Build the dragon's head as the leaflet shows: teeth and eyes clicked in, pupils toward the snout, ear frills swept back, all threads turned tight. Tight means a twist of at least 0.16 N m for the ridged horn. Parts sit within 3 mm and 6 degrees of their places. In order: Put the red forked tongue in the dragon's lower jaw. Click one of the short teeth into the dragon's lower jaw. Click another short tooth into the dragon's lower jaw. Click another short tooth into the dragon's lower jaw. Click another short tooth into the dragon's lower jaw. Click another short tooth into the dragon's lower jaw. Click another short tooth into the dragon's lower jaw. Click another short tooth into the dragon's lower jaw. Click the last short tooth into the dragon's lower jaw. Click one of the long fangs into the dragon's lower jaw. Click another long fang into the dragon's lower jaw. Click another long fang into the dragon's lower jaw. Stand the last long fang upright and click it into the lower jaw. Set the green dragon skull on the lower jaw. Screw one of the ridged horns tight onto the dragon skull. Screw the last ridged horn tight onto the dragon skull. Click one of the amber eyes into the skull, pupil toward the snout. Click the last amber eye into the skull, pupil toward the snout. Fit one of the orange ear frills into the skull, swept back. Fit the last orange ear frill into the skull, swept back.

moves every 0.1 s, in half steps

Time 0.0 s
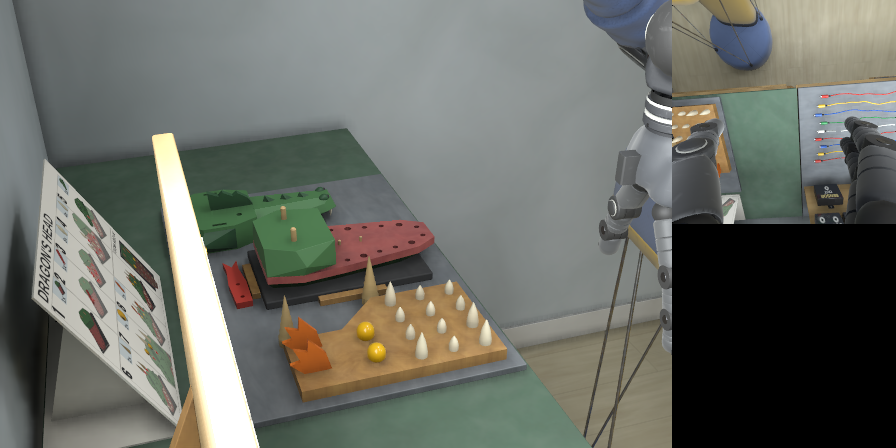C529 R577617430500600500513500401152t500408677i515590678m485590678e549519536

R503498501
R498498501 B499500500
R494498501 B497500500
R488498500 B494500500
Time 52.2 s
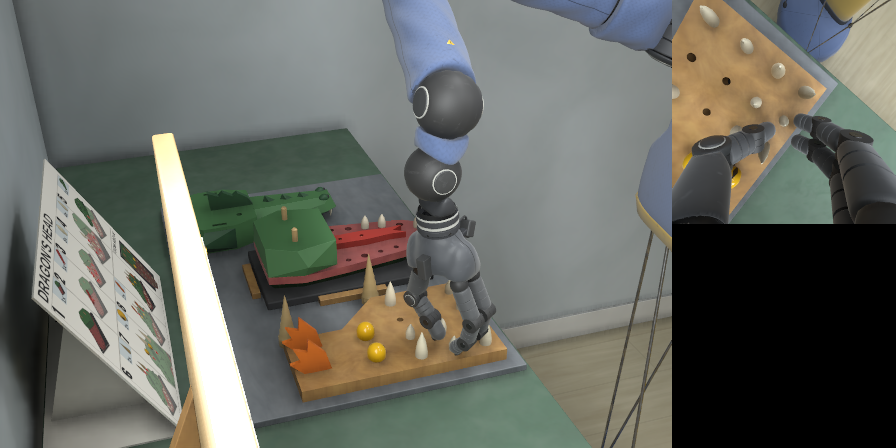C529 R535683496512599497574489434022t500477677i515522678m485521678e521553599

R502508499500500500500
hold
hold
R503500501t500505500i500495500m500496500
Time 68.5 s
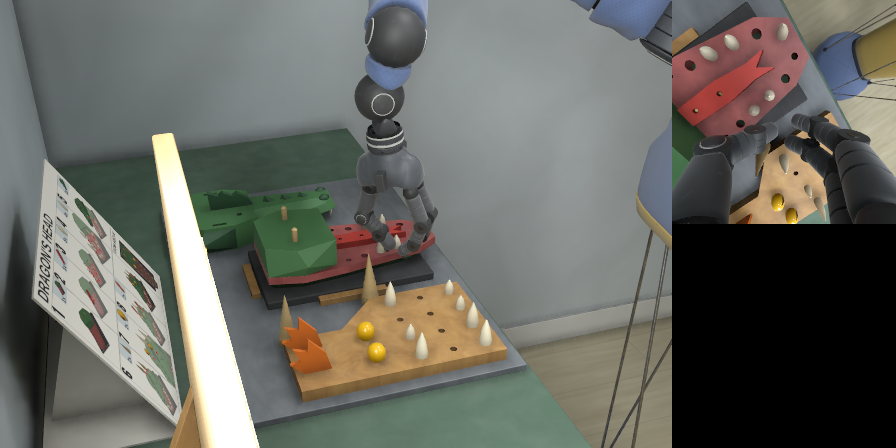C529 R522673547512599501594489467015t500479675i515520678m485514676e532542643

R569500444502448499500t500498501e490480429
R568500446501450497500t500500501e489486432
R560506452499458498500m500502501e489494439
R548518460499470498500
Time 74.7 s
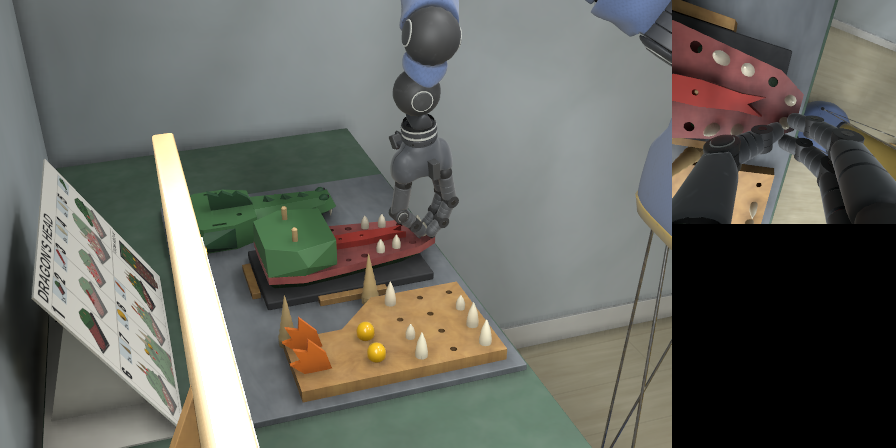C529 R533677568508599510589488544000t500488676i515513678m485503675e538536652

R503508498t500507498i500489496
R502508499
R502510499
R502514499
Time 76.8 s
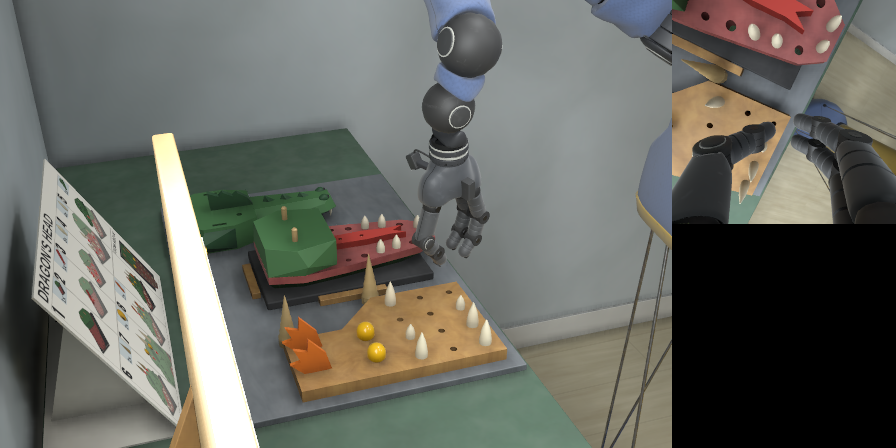C529 R541671536505599512577488562021t500477677i515521678m485521678e533530623

R526510407497480499500e486508410
R521522422497486499500
R514536450500492500500
R509548472500496500500
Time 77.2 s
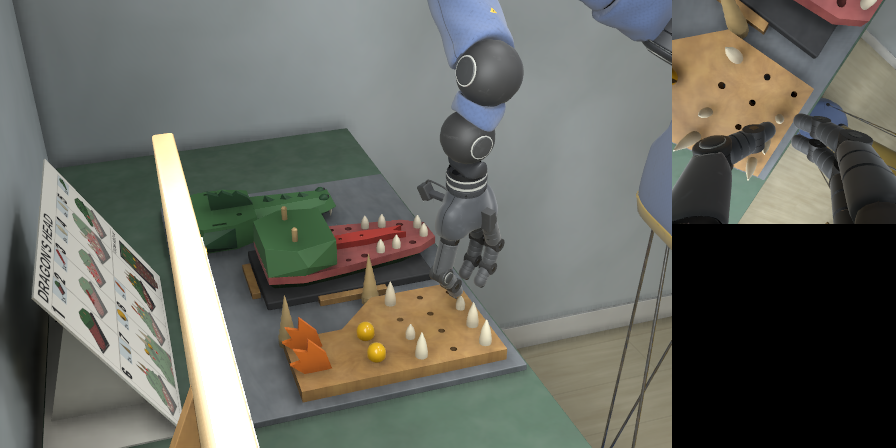C529 R544677522504599513571488569022t500477677i515522678m485521678e530533604

R504546488
R502534496
R502516499
hold
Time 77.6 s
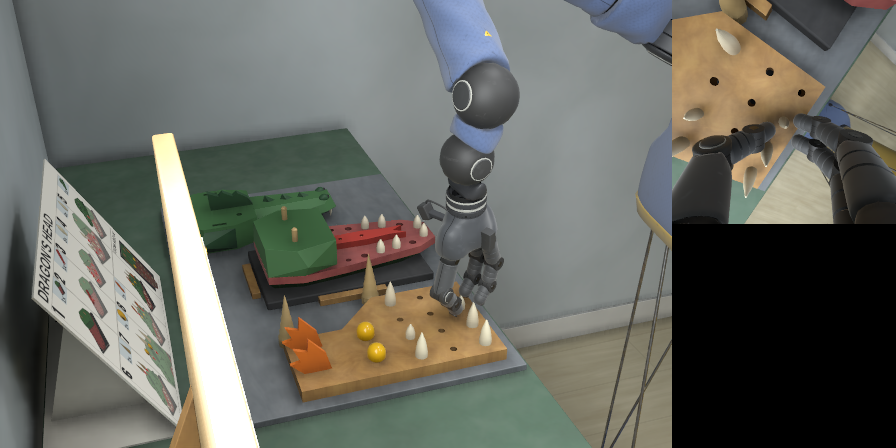C529 R544684521505599512571488569022t500477677i515522678m485521678e527539601

R503498498
hold
Rt500505500i500495500m500497501
R501500497i500494500m500496501
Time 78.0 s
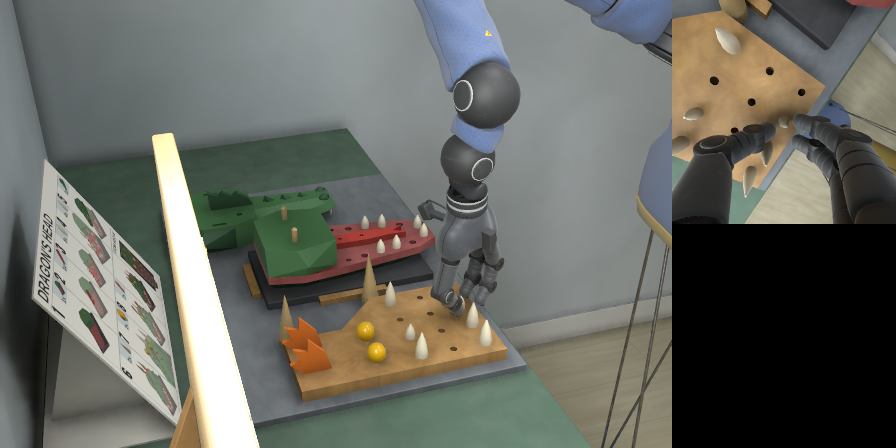C529 R544684521504599512571488569018t500479677i515520678m485520678e527539601

Rt500505500m500496500
R501500497t500505500i500494500m500494500
Rt500505500i500494500m500494500
R502500499t500505500i500494500m500495500
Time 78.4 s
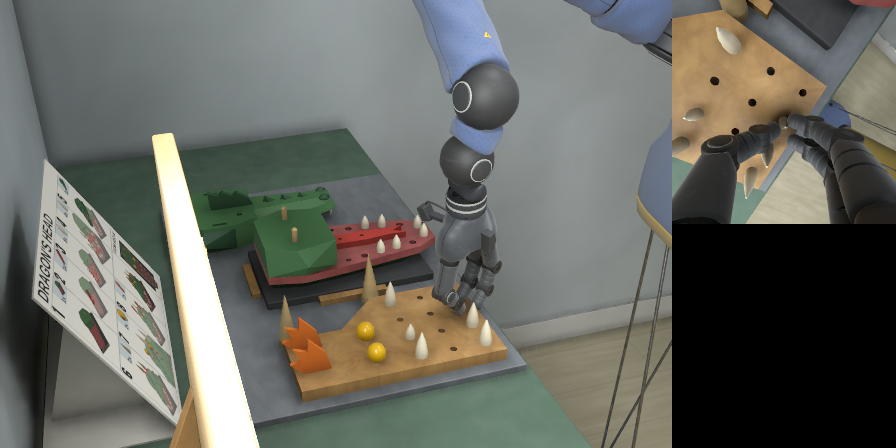C529 R544684521504599512571488569006t500485677i515514679m485514679e527539601

R502500499t500505500i500499500m500494500
Rt500500499m500494500
Rt500502500i500497499m500498500
Rt500504498i500493497m500498498
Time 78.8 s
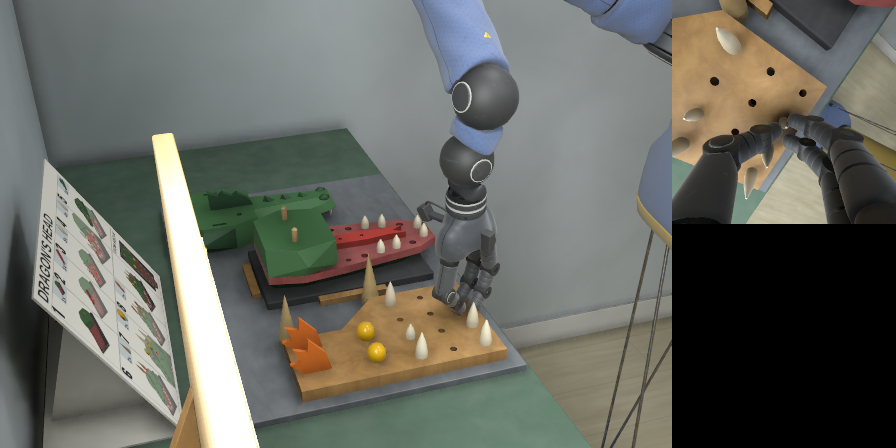C529 R544684521504599512571488569003t500486677i515514679m485509678e527539601

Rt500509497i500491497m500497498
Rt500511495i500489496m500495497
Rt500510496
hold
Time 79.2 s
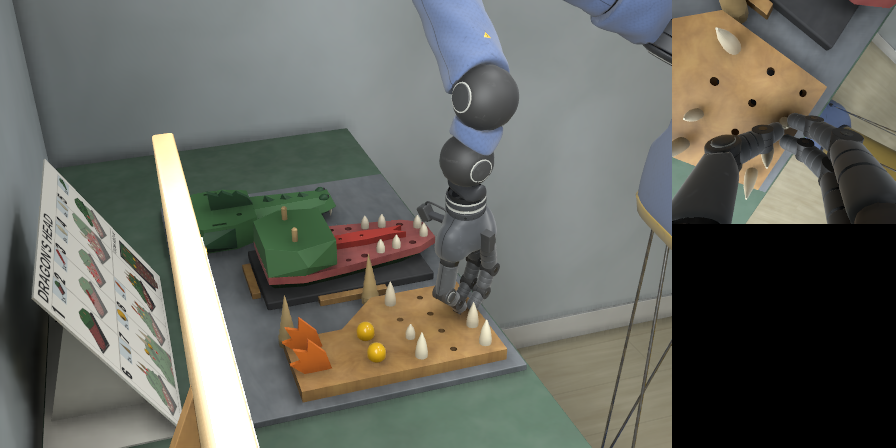C529 R544684521504599512571488569000t500489676i515514679m485505675e527540601

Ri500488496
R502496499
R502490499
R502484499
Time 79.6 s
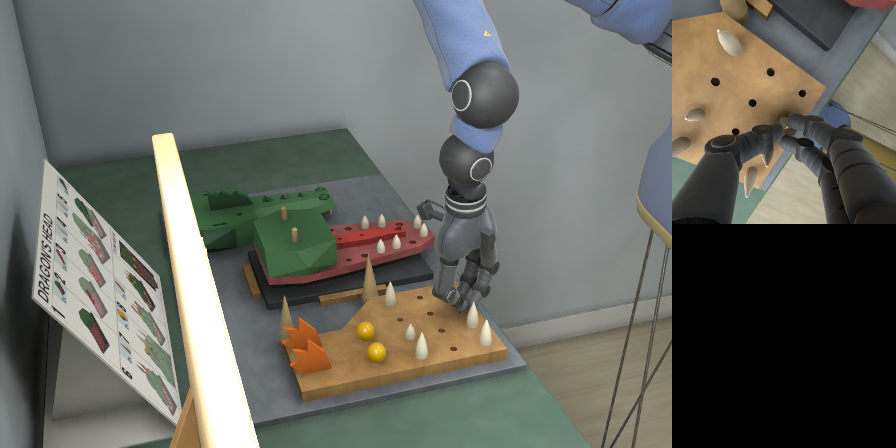C529 R544683521504599512571488569000t500489676i515514679m485505675e527539601

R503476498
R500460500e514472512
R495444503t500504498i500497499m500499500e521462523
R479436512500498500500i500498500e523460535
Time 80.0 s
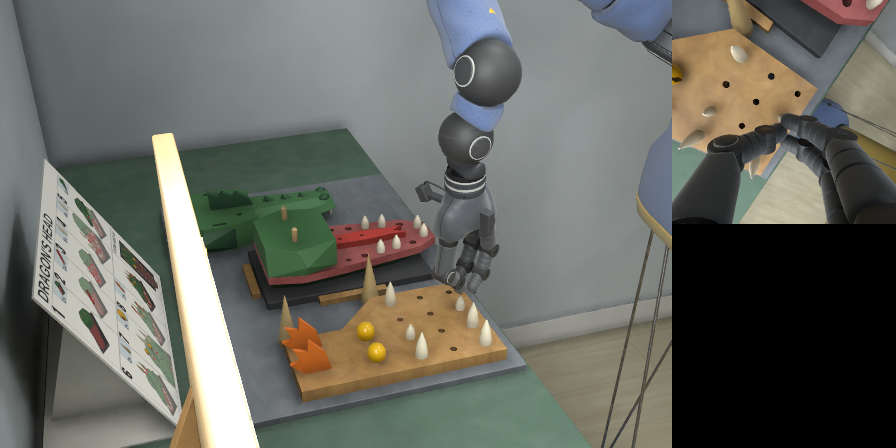C529 R543674522504599512571489570000t500493675i515505676m485506676e530533604

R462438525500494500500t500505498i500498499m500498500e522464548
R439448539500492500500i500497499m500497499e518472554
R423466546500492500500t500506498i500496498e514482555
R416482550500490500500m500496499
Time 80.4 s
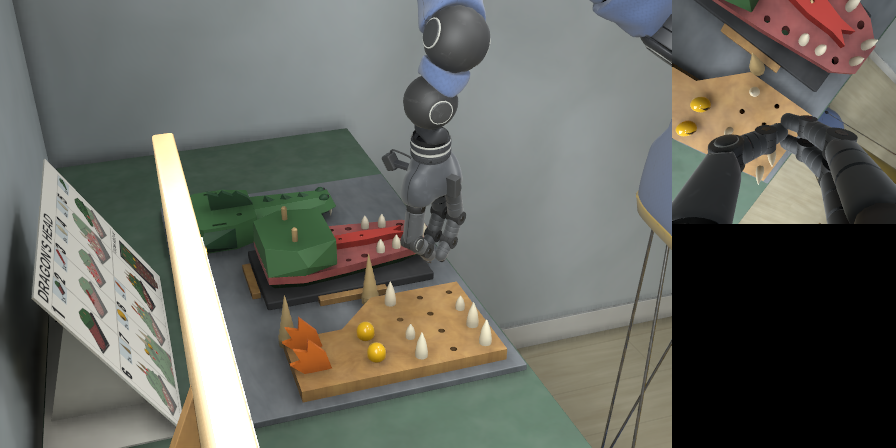C529 R529665531504599511567489574000t500494675i515505676m485506676e535527615

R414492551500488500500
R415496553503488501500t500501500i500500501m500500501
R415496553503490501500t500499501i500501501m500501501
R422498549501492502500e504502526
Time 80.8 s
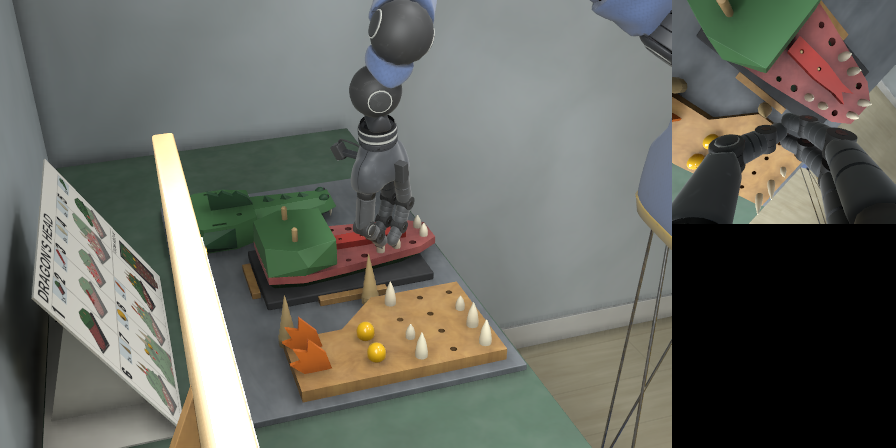C529 R510665542504599512561488579000t500492676i515506677m485506677e535527624

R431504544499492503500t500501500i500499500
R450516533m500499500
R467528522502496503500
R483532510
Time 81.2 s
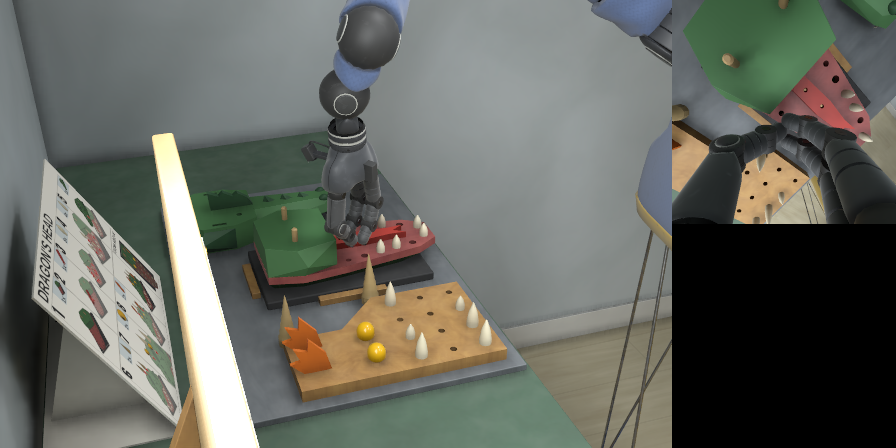C529 R500669549502599512558488581000t500493676i515506678m485506677e535529627

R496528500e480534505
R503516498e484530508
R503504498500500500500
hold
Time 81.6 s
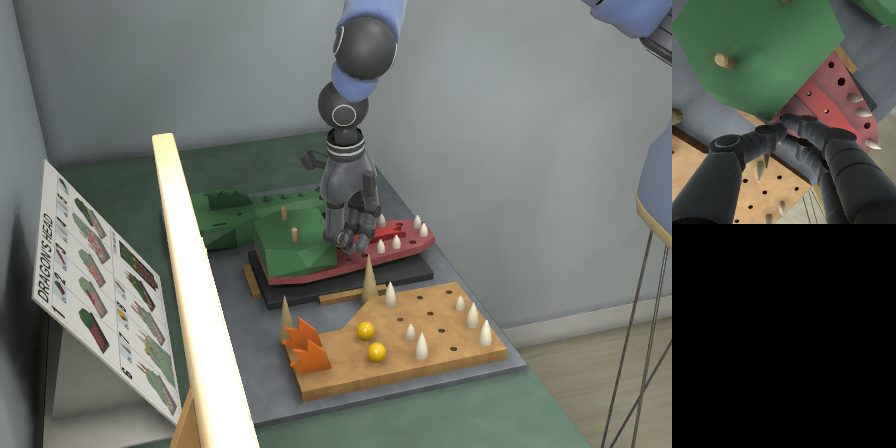C529 R500673549502599512558488581000t500493676i515506678m485506677e532534628

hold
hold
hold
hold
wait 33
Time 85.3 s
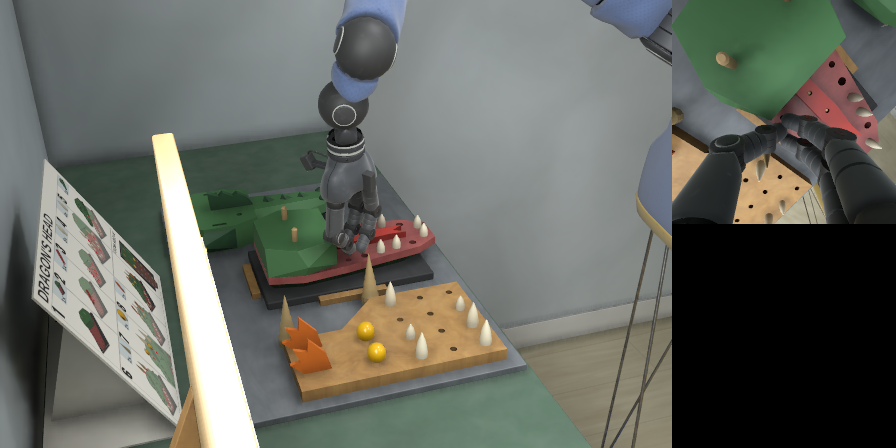C529 R500673549502599512558488581000t500493676i515506678m485506677e532534628

R502482499t500500499i500501500m500501500
R503466498t500494500i500506500m500506500
R514458492t500487501i500513501m500513501
R529462483t500486501i500515501m500514501
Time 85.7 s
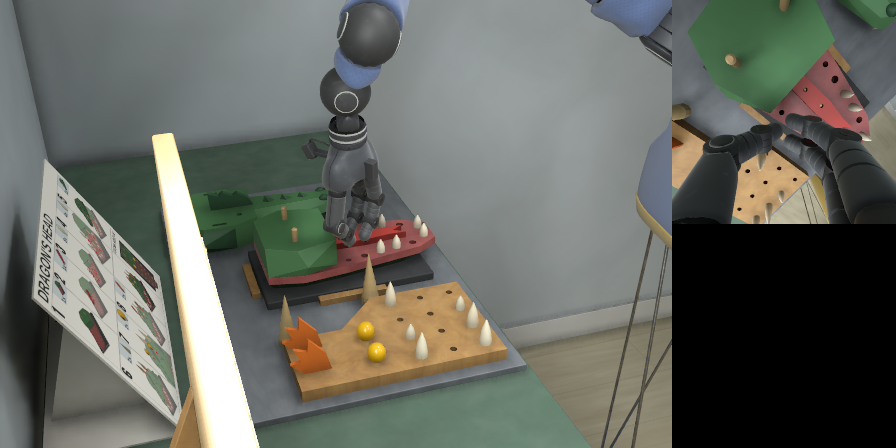C529 R501666548502599512558489581007t500484677i515513678m485514678e534531629

R551474469i500511500
R571488455t500495500
R583496448e498494466
R588498445e497494460
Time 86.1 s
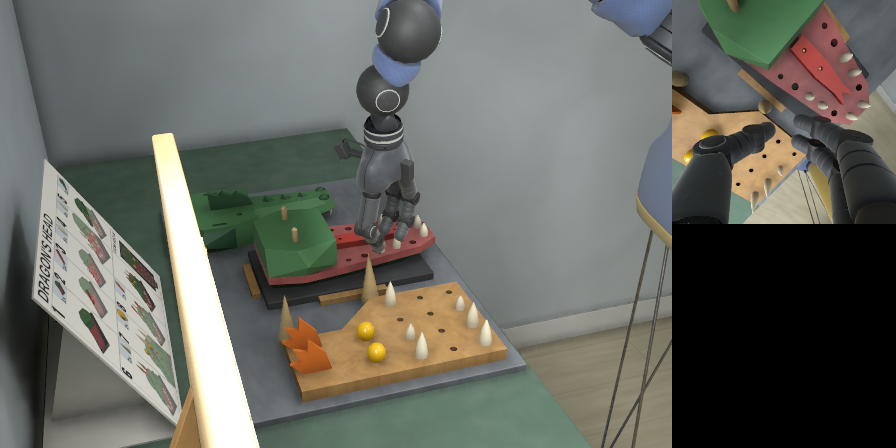C529 R516664539502599513558489581022t500477677i515521678m485521678e535528624

R590500444e496496458
R590502444
R590512444
R586522449
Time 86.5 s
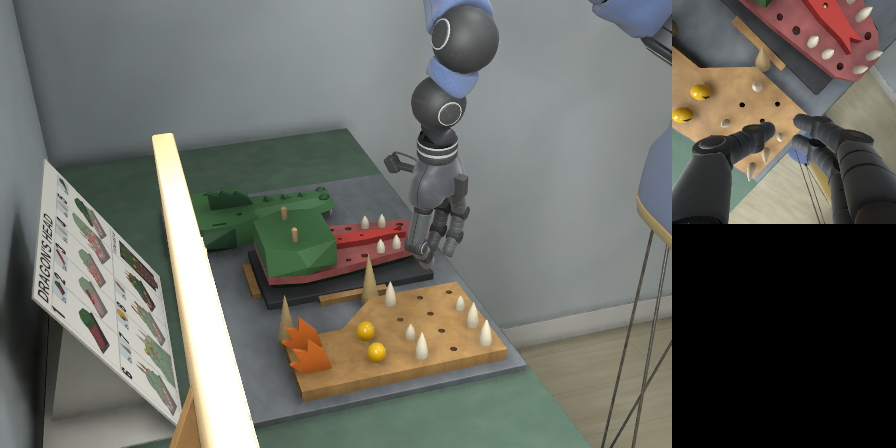C529 R535666527502599513558489581022t500477677i515522678m485521678e534527614

R572540457
R552552466e477536453
R532560479e477540465
R517558490
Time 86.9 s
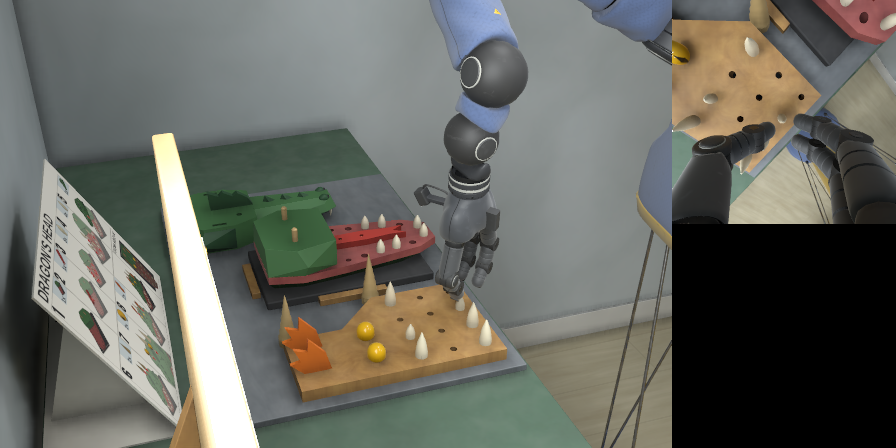C529 R544678522502599513558488581022t500477677i515522678m485521678e530533603

R508548498
R504532500
R503516498
hold
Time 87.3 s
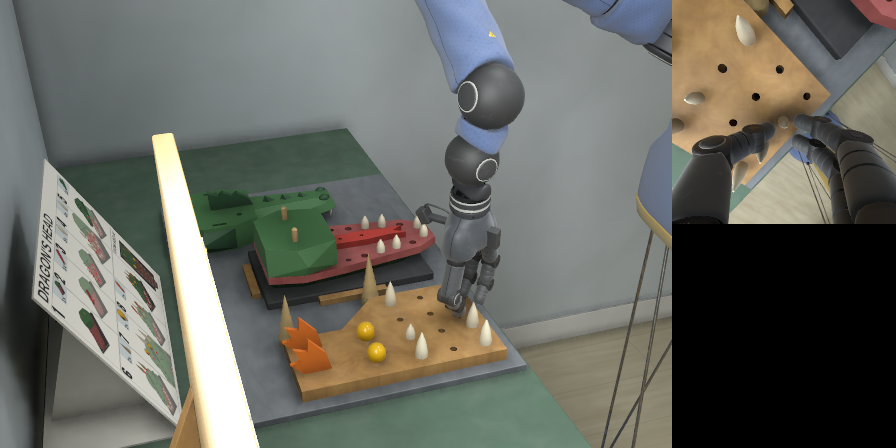C529 R545684521502599513558488581022t500477677i515522678m485521678e527540600

hold
hold
R500498500t500504500i500496500m500495500
R497500499t500505500
Rt500505500i500496500m500494500
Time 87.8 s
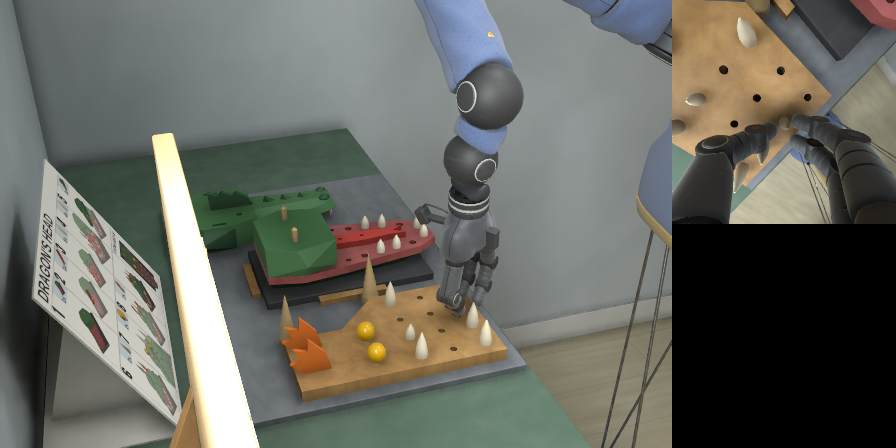C529 R544684521502599512558488581015t500481677i515519678m485517678e527540601

R501500497t500505500i500496500m500494500
R503500498t500505500i500496500m500494500
Rt500505500i500496500m500494500
Rt500505500i500495500m500494500
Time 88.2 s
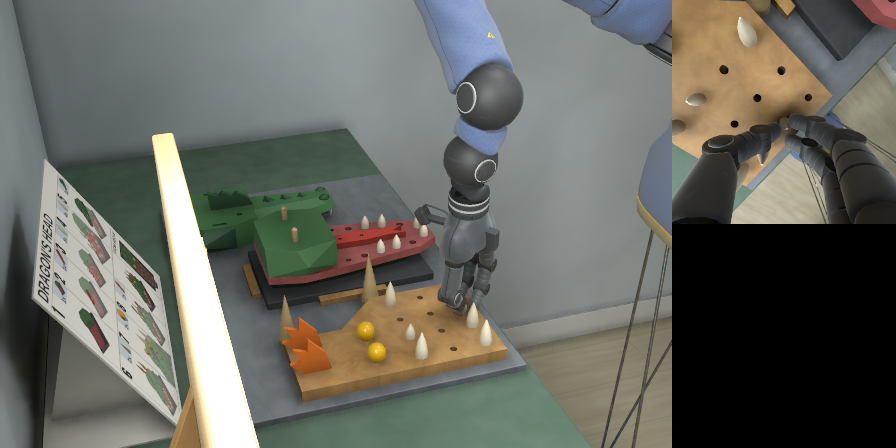C529 R544684521502599512558489581004t500486677i515515678m485511678e527540601

R502500499t500505500i500501500m500495500
Rt500502499i500498499m500498499
Rt500505497i500495498m500497498
Rt500507496i500491497m500495497
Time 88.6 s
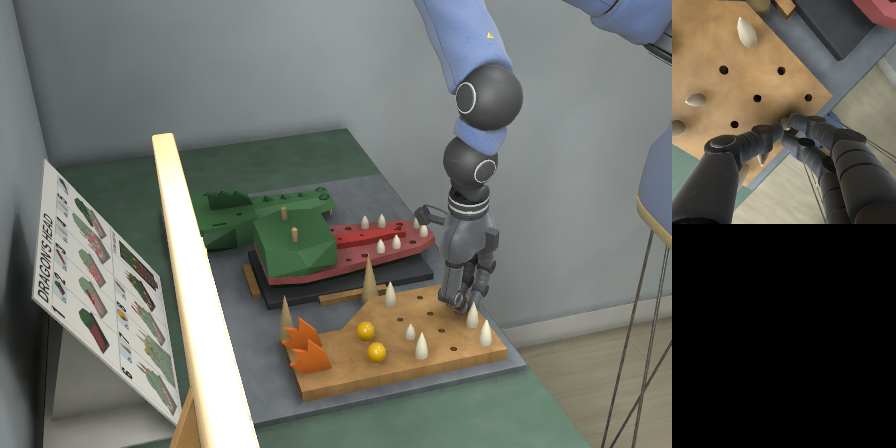C529 R544685521502599512558489581000t500489676i515515678m485506677e527540601

Ri500491497
Rt500507497i500491497m500496498
hold
R502494499
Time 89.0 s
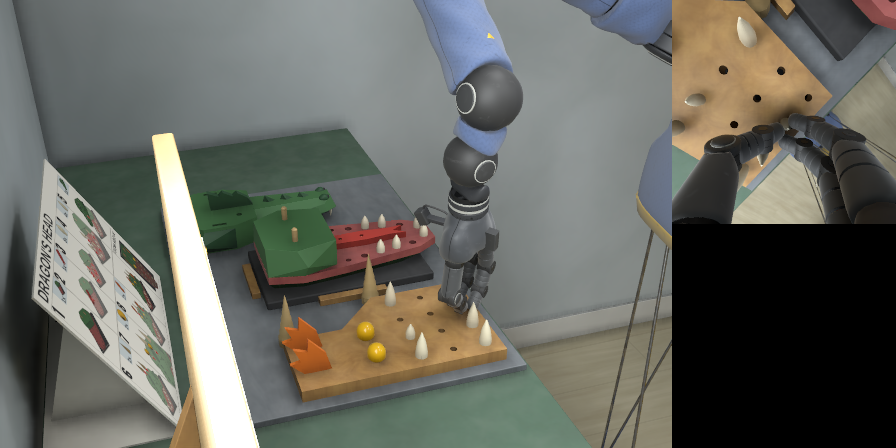C529 R544685521502599512558488581000t500489676i515515678m485504676e527540601

R502490499
R503484498
R503476498
R500460500
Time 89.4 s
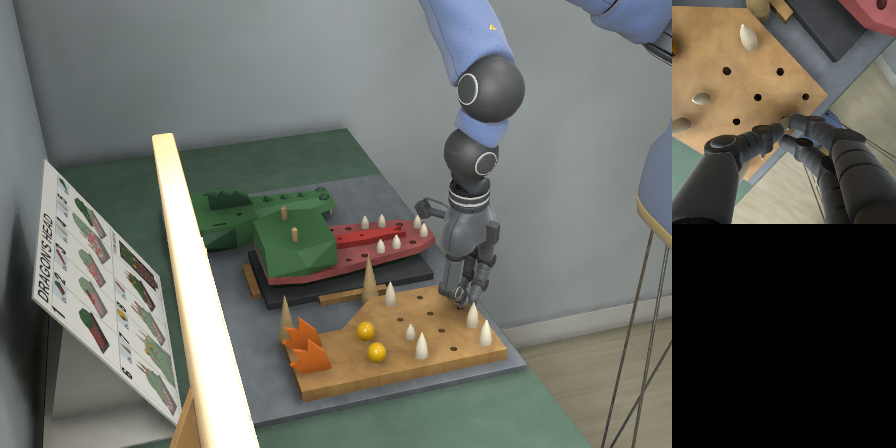C529 R544681521502599512558489581000t500489676i515515678m485504676e528538602

R493444504e520462521
R479436512
R461436524
R438450537
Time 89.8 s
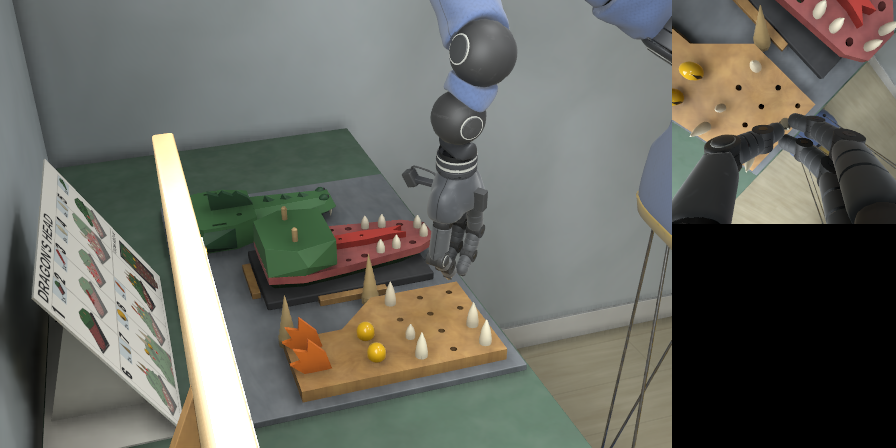C529 R538668525502599512558489581000t500489676i515515678m485504676e532530609

R423466546
R416482550e509494550
R415492553e506498545
R415496553e503504540
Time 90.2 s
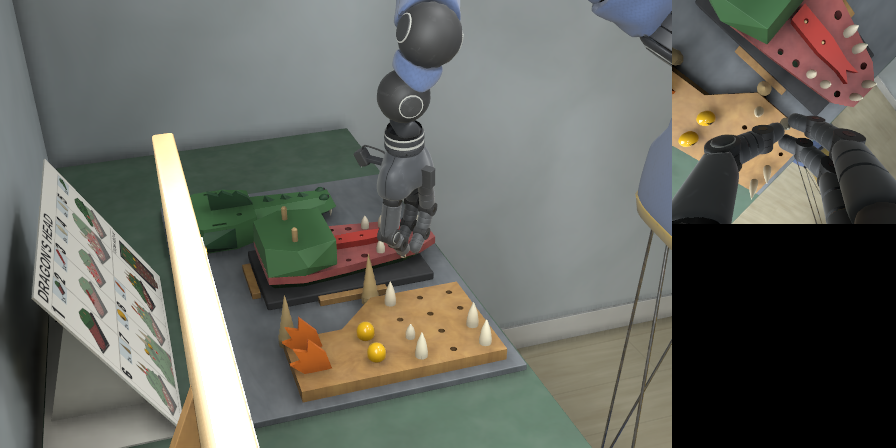C529 R519665537503599512558488581000t500489676i515514678m485504676e534528620

R417498552
R422500549
R431504544
R447516532
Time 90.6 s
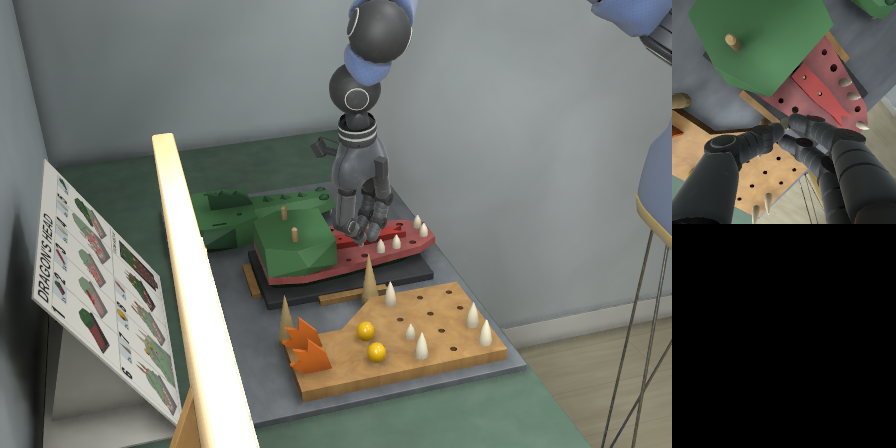C529 R503666547503599512558488581000t500489676i515514678m485504676e534530628

R464528522
R485532509
R497526502
R503514498e494508494
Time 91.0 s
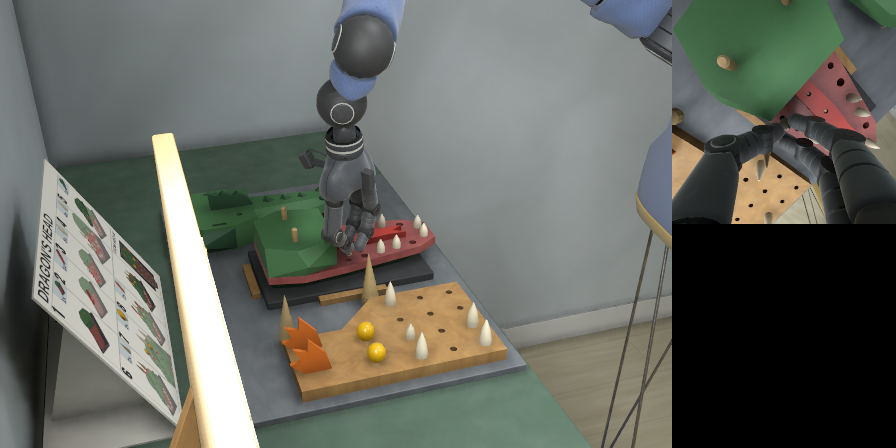C529 R499672549503599513558488581000t500489676i515514678m485504676e532534629

R503504498
hold
Ri500490496
hold
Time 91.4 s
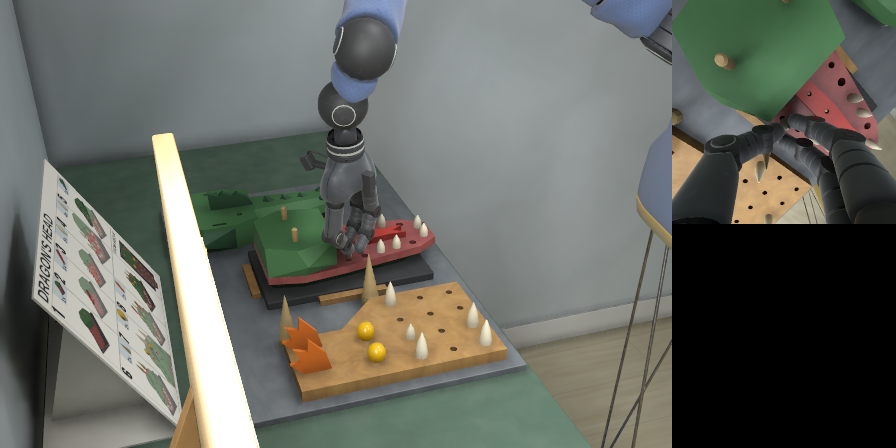C529 R500673549502599513558488581000t500489676i515514678m485504676e532534628

R501502497
R501506497
R501508497
R501506497
